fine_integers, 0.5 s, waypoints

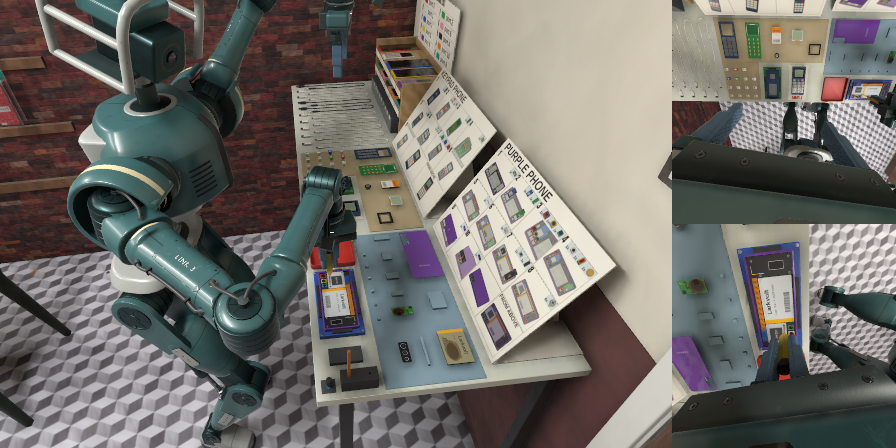R 390 -105 100, 0 0 -100, -94 -34 0, 13. L 381 263 401, 0 0 -100, 0 -100 0, 110. Base. Camera 488 -760 776, -9 75 -65, 99 11 -2
38984,-10500,9965,-25761,17978,-43,1278,38136,26313,40074,31410,4,-2,11000,0,0,0

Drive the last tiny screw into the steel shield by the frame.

39013,-10385,9965,-31369,1165,-36,0,38141,26333,40037,31410,4,-2,11000,9,5,1
